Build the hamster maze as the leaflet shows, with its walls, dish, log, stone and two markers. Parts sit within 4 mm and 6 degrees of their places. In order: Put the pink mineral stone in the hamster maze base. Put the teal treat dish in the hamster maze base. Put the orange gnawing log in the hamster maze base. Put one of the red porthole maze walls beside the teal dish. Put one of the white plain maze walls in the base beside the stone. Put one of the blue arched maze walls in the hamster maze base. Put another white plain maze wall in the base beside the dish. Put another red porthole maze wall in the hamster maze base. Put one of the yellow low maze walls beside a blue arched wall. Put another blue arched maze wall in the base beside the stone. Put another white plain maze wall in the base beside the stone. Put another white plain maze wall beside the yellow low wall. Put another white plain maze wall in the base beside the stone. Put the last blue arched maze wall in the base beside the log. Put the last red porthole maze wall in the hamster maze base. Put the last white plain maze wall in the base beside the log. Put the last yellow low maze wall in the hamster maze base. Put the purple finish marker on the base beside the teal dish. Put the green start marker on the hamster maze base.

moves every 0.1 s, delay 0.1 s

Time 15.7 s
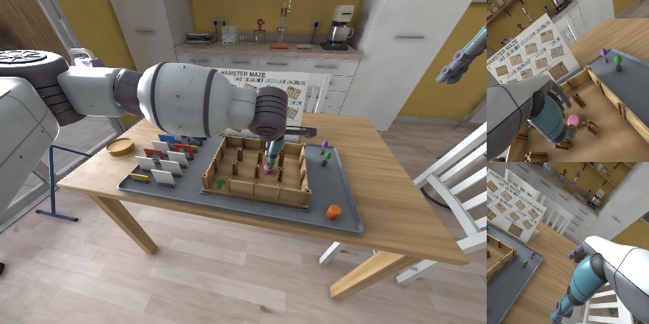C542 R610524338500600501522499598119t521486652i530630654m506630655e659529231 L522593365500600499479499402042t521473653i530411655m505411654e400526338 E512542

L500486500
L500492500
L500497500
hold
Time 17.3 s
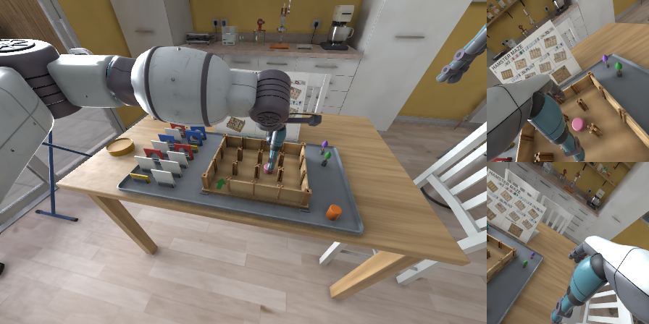C542 R610523338500600501522499598119t521486652i530630654m506630655e659528231 L522587365500600499479499402084t522514652i522373654m509446593e400521337 E512542

L496492507501506499500t500491501i500509501
L491491514501509499500t500489500i500510500
L487493521502512498500t500489500i500510500
L483495528502515497500t500489500i500510500e470503487
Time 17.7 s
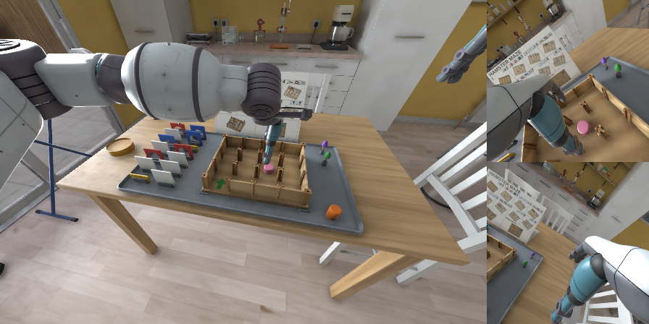C541 R610523338500600501522499598119t521486652i530630654m506630655e659528231 L520584370501600500469500405067t522503653i522384655m509446593e396521336 E512542

L481497532502517497500t500489500i500511500e470504486
L481498533502518497500t500489500i500511500e471505486
L481499533503517497500t500489500i500511500
L480500533503517497500t500489500i500511500
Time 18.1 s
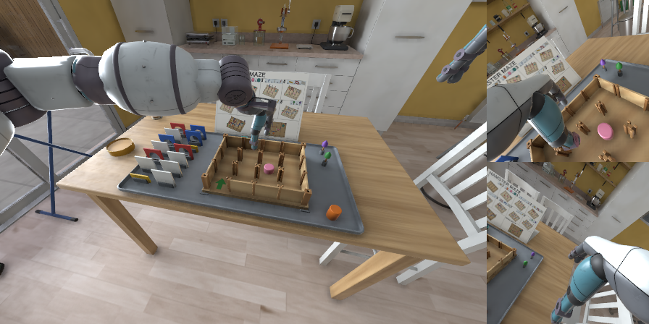C542 R610523338500600501522499598119t521486652i530630654m506630655e659528231 L513582383504600502446504416048t522489653i522397655m509446593e384523331 E512542

L480500533503517497500t500489500i501511500
L480500533502517497500t500490500i501511500
L481500533502518497500t500491500i501511500
L480501533503517497500t500491500i501511500
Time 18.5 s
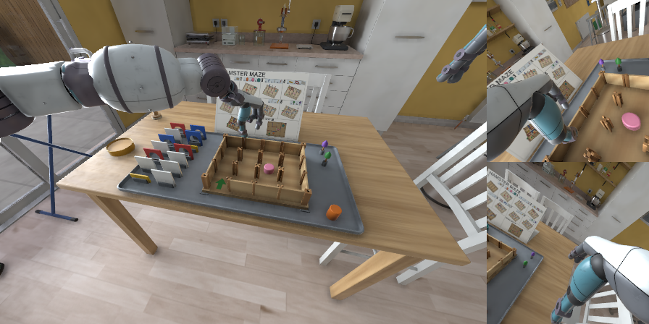C542 R610523338500600501522499598119t521486652i530630654m506630655e659528231 L505582397508600504426509433028t522477653i522411655m509446593e377526327 E512542

L481503532503517497500t500491500i501511500
L481505532502517497500t500490500i500505500e504516503
L482509531502517498500t500490500i500504500e508518505
L486514525503516498500t500499499i500503499m500500499e509520505
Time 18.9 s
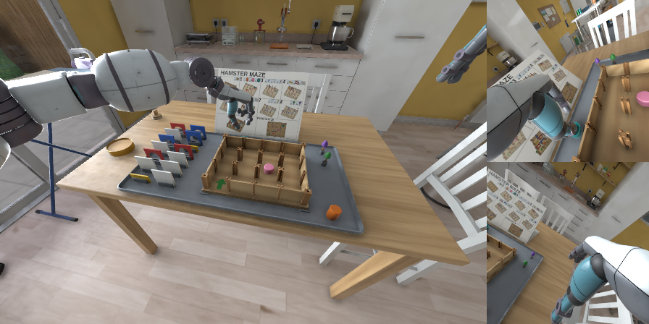C542 R610523338500600501522499598119t521486652i530630654m506630655e659528231 L497584411514599504412514454012t522466653i523421655m509446593e377533327 E512542

L490520517502513498500t500501500i500501500m499500500
L494526510501508499500t500499500i500501500m499500500
L498531503m500500501
L500528500t500496500
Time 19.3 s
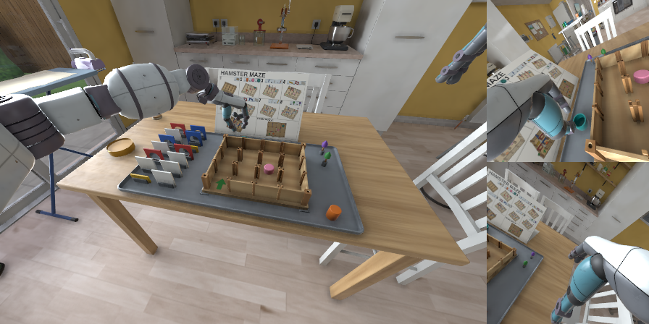C542 R610524338500600501522499598119t521486652i530630654m506630655e659528231 L494593417517599504406517470009t521464653i524423655m508446593e381542329 E512542

L500520500t500497499i500504499m501500499
L499511500t500499500i500500501m500500499e500500501
Lt500499500i500501500e499498500
L500499500t500495499i501505499m500500498
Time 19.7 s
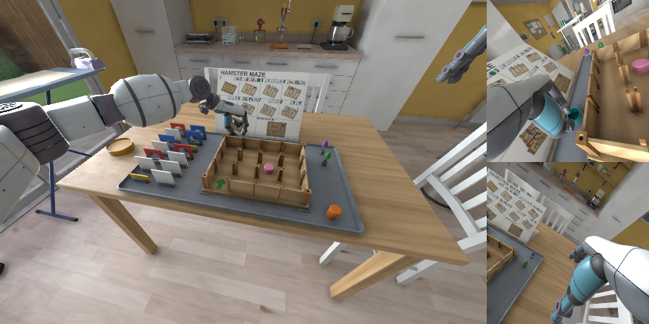C542 R610523338500600501522499598119t521486652i530630654m506630655e659528231 L494600417517599504406517469005t522461653i524425655m509446592e381545329 E512542

Lt500500501i500499500m500500501
L500501500m500500501
L501506499
L501511497500501501500
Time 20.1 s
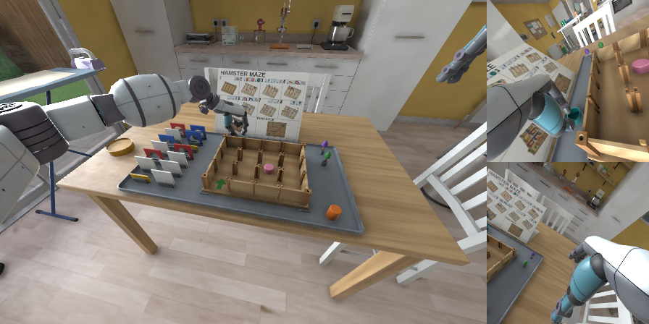C542 R610523338500600501522499598119t521486652i530630654m506630655e659528231 L494601417517599504406517469005t521460654i524424655m509446593e381545329 E512542

L501515497
L500515499t500498500i500501500
L500514500i500502500
L500511500
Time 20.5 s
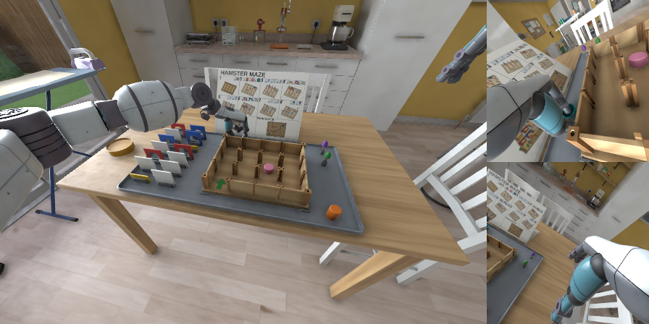C542 R610523338500600501522499598119t521486652i530630654m506630655e659528231 L494607416516599504406516470005t522460654i524424655m508446593e381548329 E512542

L500506500
hold
Lt499497500i500502500
Lt500494500i501506500
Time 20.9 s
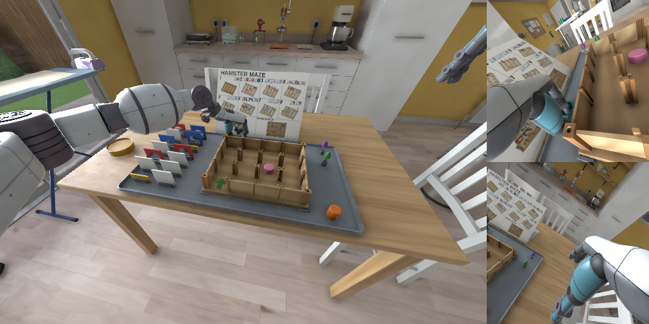C541 R610523338500600501522499598119t521486652i530630654m506630655e659528231 L494608416516599504406516470002t522458654i524425655m508446593e382550329 E512542

hold
Lt500493499i501506500
Lt500494499i501505500
Lt500493498i501505498m500500499
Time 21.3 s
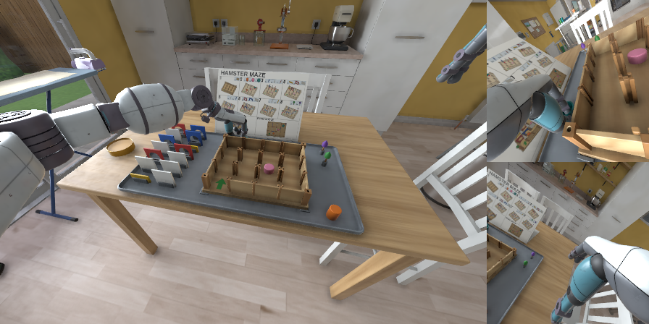C541 R610523338500600501522499598119t521486652i530630654m506630655e659528231 L494609416516599504406516470000t522454654i525432656m508446593e382549329 E512542

Lt500490497i501508497m500500496
Lt501485495i502512495
Lm500500496
Lm500500496
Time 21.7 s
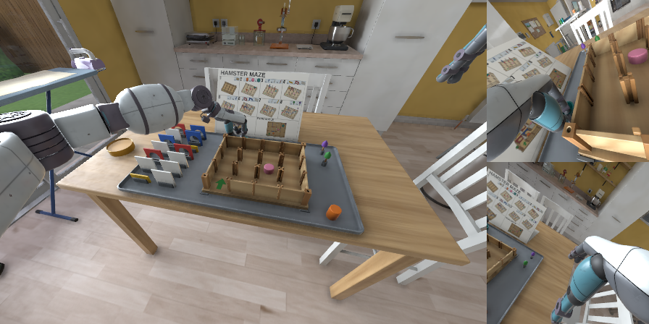C541 R610523338500600501522499598119t521486652i530630654m506630655e659528231 L494609416516599504406516470000t521452653i525433655m508446589e381550329 E512542

L501500500m500500496
L501498500500500500500m500500496
L501491500e499493500
L500483500m500500496e499490501
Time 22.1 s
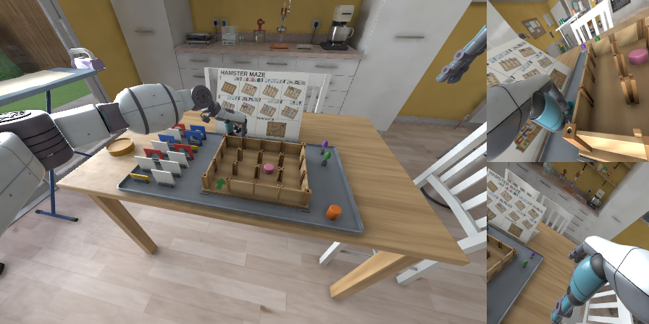C542 R610523338500600501522499598119t521486652i530630654m506630655e659528231 L494608416516599504406517470000t521451653i525433655m509445585e381550328 E512542

L500470500e498485501
L500464499500499500500m500500496e497483500
L503462497500495500500e495478499
L508467493500490500500t503488496m500499498
